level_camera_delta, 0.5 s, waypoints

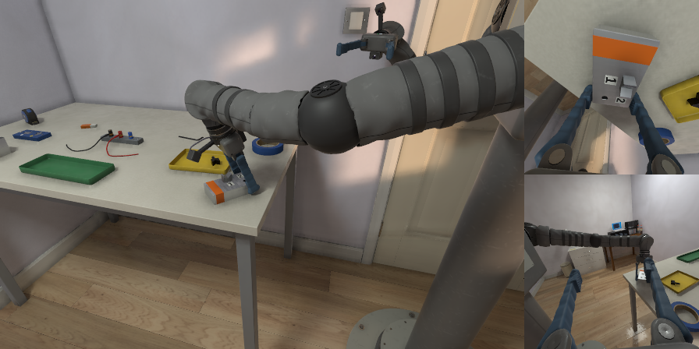R 280 98 849, -57 7 -82, -82 -1 57, 124. L -52 404 673, 29 94 17, -51 0 86, 69. Camera 427, -1 50 87, 100 1 0

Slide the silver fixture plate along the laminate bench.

R453507426491492470500 L532499484500549499490
